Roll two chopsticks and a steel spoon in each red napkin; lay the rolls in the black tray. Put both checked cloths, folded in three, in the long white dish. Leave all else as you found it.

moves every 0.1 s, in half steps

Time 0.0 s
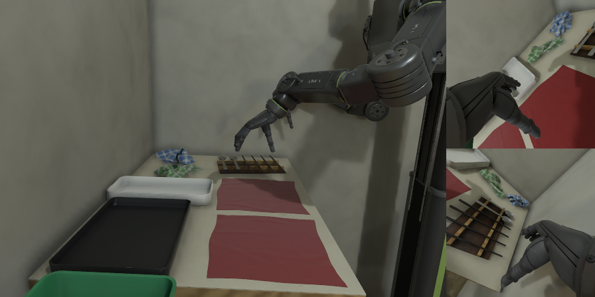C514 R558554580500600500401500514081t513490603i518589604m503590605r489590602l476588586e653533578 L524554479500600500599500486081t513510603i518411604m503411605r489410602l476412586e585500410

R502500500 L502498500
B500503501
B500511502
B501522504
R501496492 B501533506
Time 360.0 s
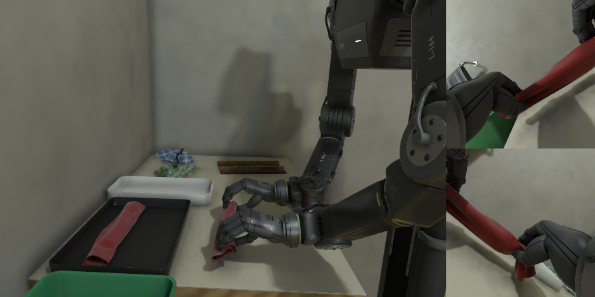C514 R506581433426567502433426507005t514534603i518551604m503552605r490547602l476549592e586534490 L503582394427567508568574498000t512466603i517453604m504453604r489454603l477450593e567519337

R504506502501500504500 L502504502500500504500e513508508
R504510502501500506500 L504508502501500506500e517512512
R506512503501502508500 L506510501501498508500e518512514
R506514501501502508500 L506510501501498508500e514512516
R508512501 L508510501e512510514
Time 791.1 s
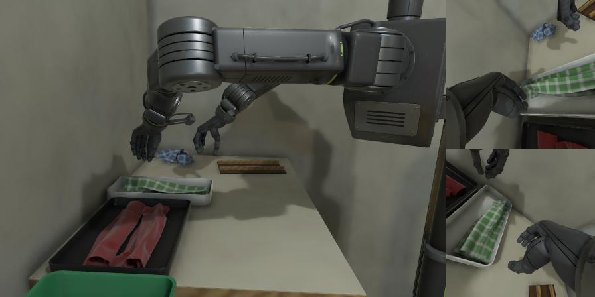C514 R488561496500600503405499531040t512513604i517565606m503565605r489566602l476568592e567493535 L450559463487599501550507414004t513466602i518450604m503449605r489448602l477446592e489495374

R504488549 L538494521499478496500
R502490549500500504500 L536494521499476496500
R500492548500500504500 L536496521500476496500m500499500
R500492548500500504500 L534498522500476498500e494502530
R500492548498500504500 L532500522500476498500e494498534
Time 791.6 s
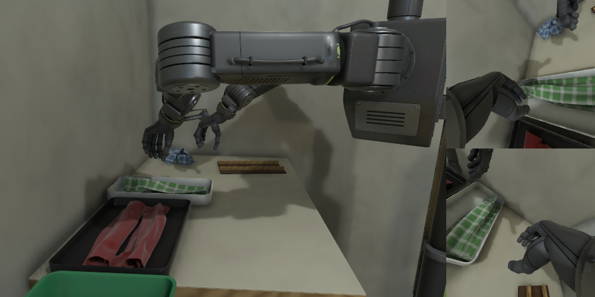C514 R488559507497600502405496530040t512513604i517565606m503565605r489566602l476568592e572493540 L458559467490599498566505425012t513473604i518449605m503448605r489448602l477446592e488496378

R498494548 L530502522500476498500
R498496548 L530504522500476496500
R498496548500500502500 L530506522500476498500
R496498548e515498510 L528508520500476498500
R496498548501502504500e509500507 L528510522502476498500
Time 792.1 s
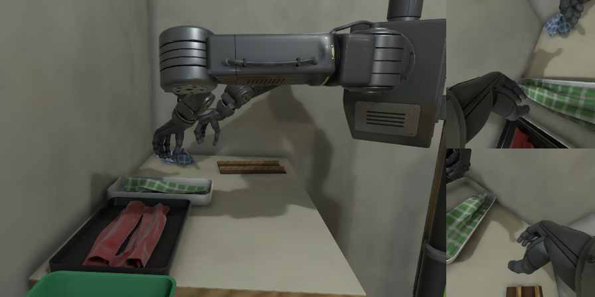C514 R487559518496600501405495530040t512513604i517565606m503565605r489566602l476568592e576493543 L464560472492600497578504438012t513473604i518449605m503448605r489448602l477446592e487497385

R494498548e507498505 L528512522502476498500
R494500548 L526514521502476498500
R492500547500502502500 L526518521500476498500
R492500547500504502500 L526518521500476498500
R490500545 L524520521502476498500
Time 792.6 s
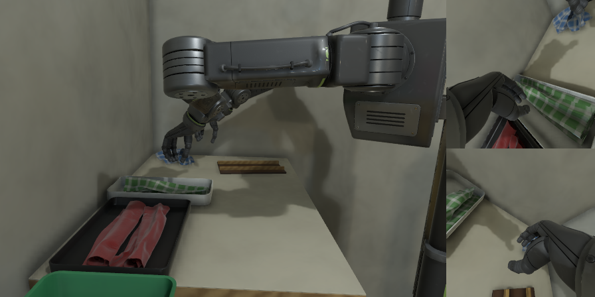C514 R485559528494600502405494532040t512513604i517565606m503565605r489566602l476568592e578493545 L469563477495600497588503453012t513473604i518449605m503448605r489448602l477446592e487500393

R490500545502504502500 L524522519502476498500e503506545
R488500545 L524524519502476498500e504498551
R488502545502504502500 L524526517500476498500e505490555
R486502545500504502500 L524530517500476500500e507488557
R487504543500504502500 L524534517500476500500e509490558
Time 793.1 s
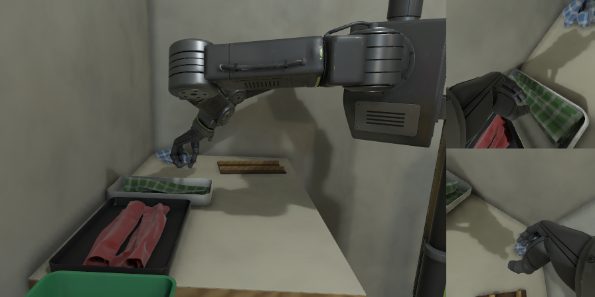C514 R482559538493600502406492534040t512513604i517565606m503565605r489566602l476568592e578494544 L474569481497600497595503470012t513473604i518449605m503448605r489448602l477446592e487500404

R485504540500504502500 L520538515500478500500e511498556
R487502539502504500500 L519542512500480500500e513498556
R488502535502504500500 L515544508500484500500e514500552
R488504531502504500500 L513542506500488500500e514498548
R491502525502504502500 L510534503500490500500e512500536
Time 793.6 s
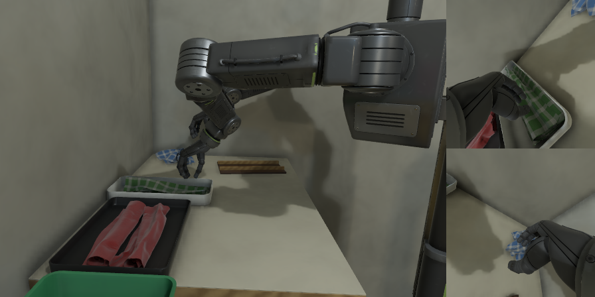C514 R478561547493600503407492537040t512513604i517565606m503565605r489566602l476568592e576496543 L478578484497600497599502483012t513473604i518449605m503448605r489448602l477446592e490499415

R491502521 L508530501500492500500e510502529
R494502517 L506524501
R497502512500502500500 L504518500500496500500
R499500506
hold
